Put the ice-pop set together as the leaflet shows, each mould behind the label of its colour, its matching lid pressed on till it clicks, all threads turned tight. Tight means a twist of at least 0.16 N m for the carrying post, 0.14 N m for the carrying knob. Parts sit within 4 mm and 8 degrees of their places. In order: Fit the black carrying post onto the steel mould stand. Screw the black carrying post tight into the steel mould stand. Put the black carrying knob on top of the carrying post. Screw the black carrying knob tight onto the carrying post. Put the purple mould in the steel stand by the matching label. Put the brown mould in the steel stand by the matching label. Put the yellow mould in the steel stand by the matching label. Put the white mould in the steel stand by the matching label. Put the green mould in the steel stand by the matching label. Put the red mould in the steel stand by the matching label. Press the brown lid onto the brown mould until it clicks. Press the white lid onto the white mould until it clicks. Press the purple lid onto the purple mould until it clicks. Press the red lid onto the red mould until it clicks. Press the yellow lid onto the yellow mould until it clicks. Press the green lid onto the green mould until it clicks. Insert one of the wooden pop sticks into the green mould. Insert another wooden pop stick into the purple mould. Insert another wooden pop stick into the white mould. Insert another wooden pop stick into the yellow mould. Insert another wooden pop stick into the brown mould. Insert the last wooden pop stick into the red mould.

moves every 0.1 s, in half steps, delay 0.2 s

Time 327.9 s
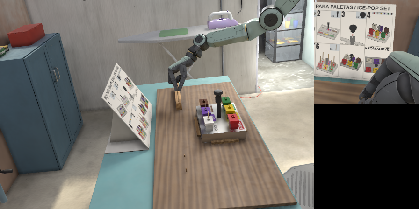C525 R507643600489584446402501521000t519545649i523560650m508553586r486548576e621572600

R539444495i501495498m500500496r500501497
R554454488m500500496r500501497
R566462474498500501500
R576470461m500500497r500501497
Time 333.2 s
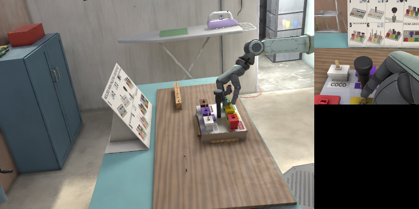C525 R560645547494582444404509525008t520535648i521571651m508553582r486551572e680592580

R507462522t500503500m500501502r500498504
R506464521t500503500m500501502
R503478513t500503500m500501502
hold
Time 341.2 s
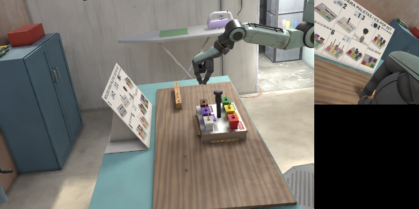C525 R535625568491600503409491540000t519546648i523562650m508554575r486552568e652589574

R500550500
R500560500
R501560502
R501552502
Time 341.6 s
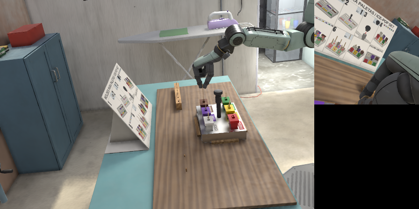C525 R535632568491600502409491540000t519546648i522562650m508554575r486552568e653589575

R500538500
R500526500
R500512500
hold
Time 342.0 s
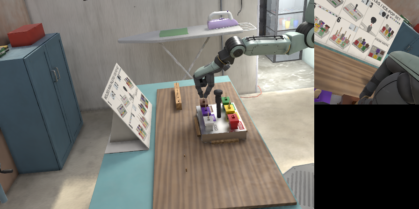C525 R535643568491600503409491540000t519546648i522562650m508554575r486552568e654589575

hold
Rt502507498i501493498
Rt501502499i501498499
Rt500499500i500501500
hold
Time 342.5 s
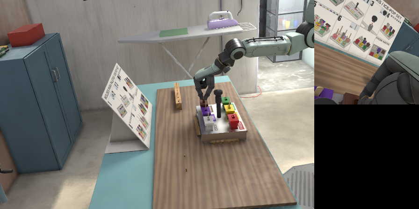C525 R535645568491600502409491540000t520546648i522562650m508554575r486552568e654589575

Rt500499500
Ri500501500
Rt500497500i499503500
R500496500t500493500i498511500m500499504r500498503
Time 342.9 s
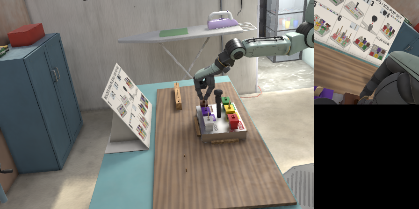C525 R535645568491600502409491540000t519544648i522563650m508554575r486552568e654589575

R500482500t500490500i498515500m500497506r500497507
R498464501i499511500m500499509r500497508
R493442513m500500505r500499507
R483430531500496500500t500500501m500500503r500499505
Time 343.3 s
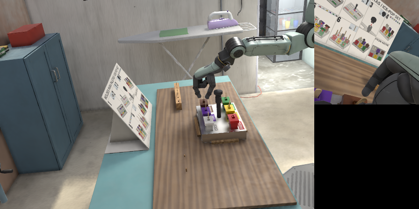C525 R535642568491600502409491540009t519536648i521575650m508552580r487549573e654589575

R470446556500492500500m500500503
R462472578502492499500t500501500
R457492587502490499500m500500503r500500501
R456504590500488500500m499500503
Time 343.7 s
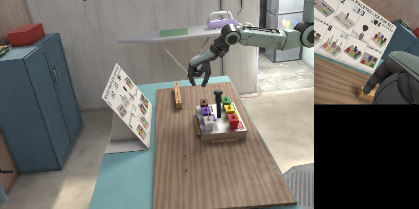C525 R530630577490600502407490537012t519534649i521578650m508552586r487548579e651589576

R456514590501490502500
R457518587501490502500
R457520587501490502500
R457520587501490502500
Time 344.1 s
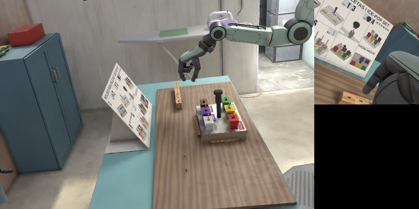C525 R521632597491600502405491529012t519534648i521578650m508552589r487548580e643586582

R459522583501490502500
R462520578501492502500
R473522557501494502500
R485522532
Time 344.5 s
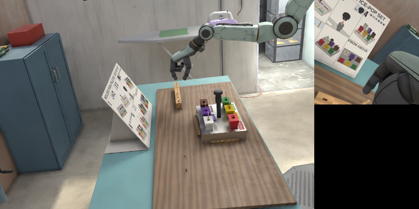C525 R511636615491600502403491521012t519534648i521578650m508552589r487548580e632580591

R494514512
R498504501501500502500
hold
hold
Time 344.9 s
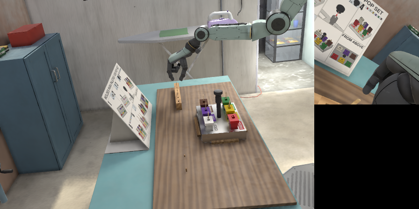C525 R508639622490600502402490519012t519534648i521578650m508552589r487548580e626576595

R499514498t500501500i500497500
R498528497t500504500i500494500
R496532498i500494500
R496528498t500504500i500494500
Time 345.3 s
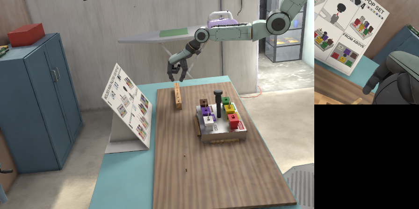C525 R508642622490600502402490519011t519535648i521577650m508552589r487548580e626576595

R497516500t500504500i501494500
R500506500t500504500i501494500
Rt500504500i501494500
Rt500504500i501494499
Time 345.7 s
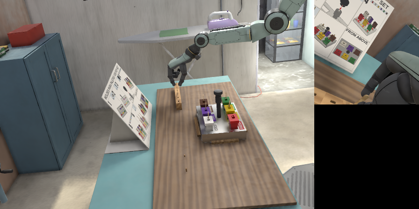C525 R507646622490599502402490519001t519540648i522569651m507552589r487548580e624575596

Rt500504500i500496499
Rt500504500i500498500
Rt500504500i500499500
R500498500t500502499i500497499
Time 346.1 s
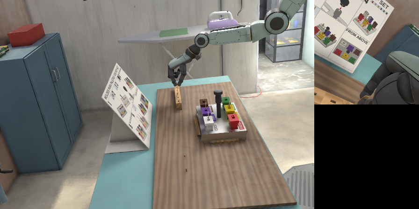C525 R507647622490599502402490519000t520545649i522564650m507552589r487548580e624575595

Rt500505498i501493497m500500498r500500498
Rt501508497i502489496m501500496r500500496
R500490500t501509497
R500470500m500500496r500500496
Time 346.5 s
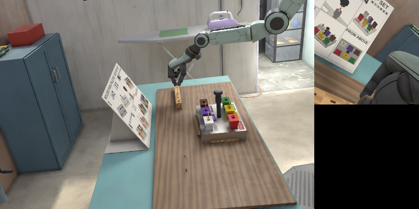C525 R508646622490599502402490519000t519546648i522563650m507552588r487548578e624575595

R500450500m500500496r500500497
R502438499m500500496r500500497
R508440478m500500496r500501497
R521456443
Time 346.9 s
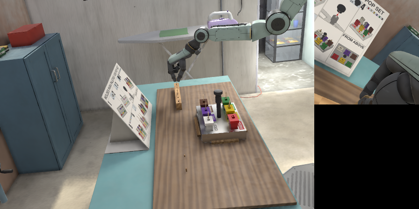C525 R507639622490599502402490519000t519546648i523562650m508552583r487548574e626576595

R530468415500500500500m500500496r500501497
R536474403
R538476402m500501497r500501497
R536478403
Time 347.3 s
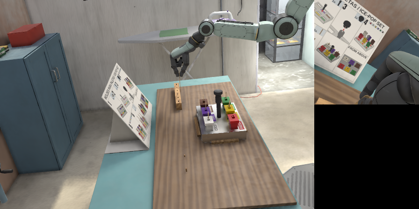C525 R512629608489599502402489519000t519546648i523562650m508552578r487549570e632581590

R536478403
R538478402m500501500r500502499
R538476402
R539476404
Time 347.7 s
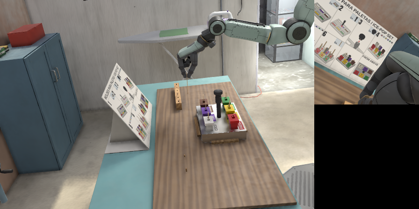C525 R520623587489599502402489519000t519546648i523562650m508553576r486550568e641585582

R540478402
R542480404
R542482404
R543482405
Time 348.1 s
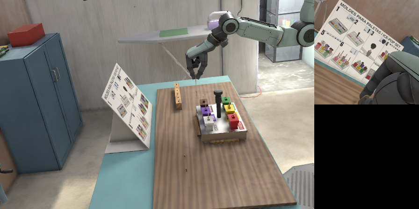C525 R529618566489599502403489519000t519546648i523562650m508554576r486552567e647587576

R546482406
R548482406
R556488410
R565496418
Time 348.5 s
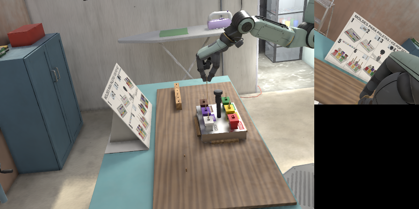C525 R539614545489599502403489519000t519546648i523562650m508554576r486552567e652588571

R571506429499500498500
R576518441
R560530460
R531540481
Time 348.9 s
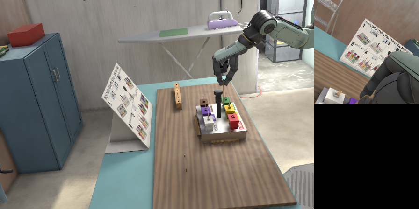C525 R554614528489599502403489519000t519546648i523562650m508554576r486552567e658590568

R508534494
R502518499
hold
R500500500500500500500
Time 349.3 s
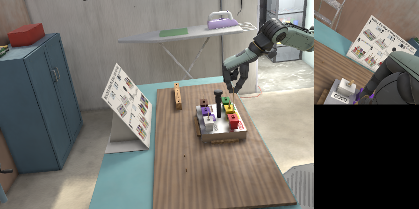C525 R560621525490599502402489519000t519546648i523562650m508554576r486552567e664591569

hold
hold
R497504500497500500500
R496508498
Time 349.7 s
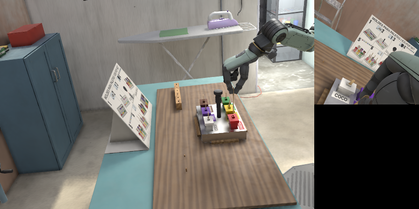C525 R560621525490599502402489519000t519546648i523562650m508554576r486552567e664591569

R499512498499500498500t502508498
R500516500
R501522502
R500518500
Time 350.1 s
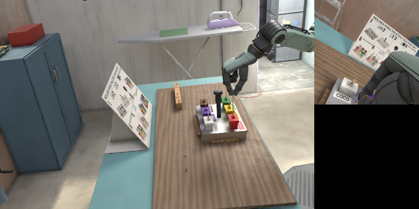C525 R560623524490600501402490519000t520546648i523562650m508554576r486552567e664591569

R500508500
hold
hold
hold
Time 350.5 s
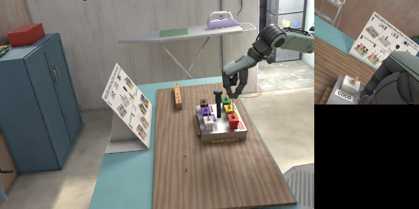C525 R560626524490600501402490519000t520546648i523562650m508554576r486552567e665591570

R500516500
R500534500
R500550500
R500560500
R501560502
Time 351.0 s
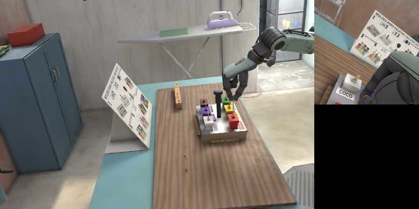C525 R560629524491600501402491520000t520546648i523562650m508554576r486552567e665591570

R501552502
R500538500
R500524500
R500512500
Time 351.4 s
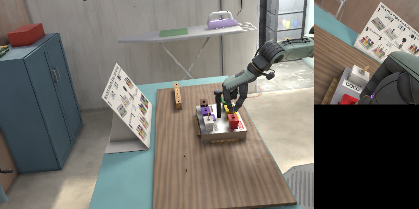C525 R560642524491600501402491519000t520546648i523562650m508554576r486552567e666591571

hold
hold
Rt502507498i501493498
Rt500502499i500498499
Rt500499500i500500499
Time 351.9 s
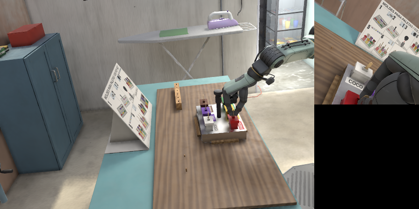C525 R560645524490600501402490520000t520546648i522562650m508554576r486552567e666591571

R500500500i500501500
Rt500499500
Rt500499500i500501500
Rt501497500i500503500
R500498500t500494500i499508500m500499503r500498504
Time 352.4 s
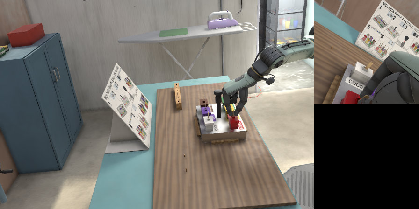C525 R560645524490600501402490520000t519545649i522564650m508554576r486552567e666591571

R500486500t500495500m500499504r500497507
R500470500t500498500i499505500m500499509r500497508
R500452500m500500506r500499507
R500438500m500501505r500500505
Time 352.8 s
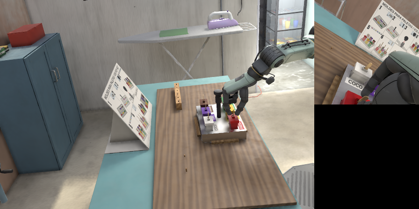C525 R560644524490600501402490519003t519539649i522570650m508553579r487550571e667591571

R500432500i500501500m500500503r500500503
R499432498m500500503r500500502
R499446498
R500464500m500500502
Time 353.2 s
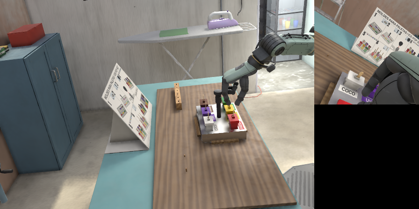C525 R560631524490600500402490519004t520539649i521572650m508553586r487549578e666591571

R500482500
Rm500499501
hold
hold
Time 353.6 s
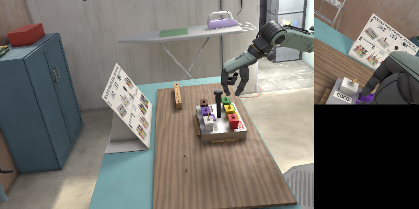C525 R560623524490600501402490519005t520540649i521573650m508553589r487549579e664591570

hold
hold
hold
hold
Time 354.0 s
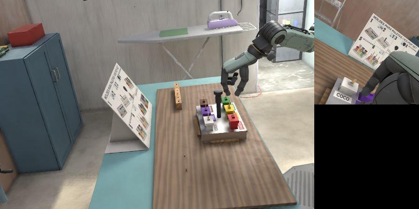C525 R560623524490600501402490519004t520539649i521573650m508552589r487549579e664591569

hold
hold
hold
hold
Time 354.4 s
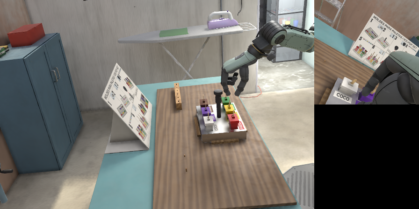C525 R560623524490600501402490519004t520539649i521573650m508552589r487549579e664591569

done
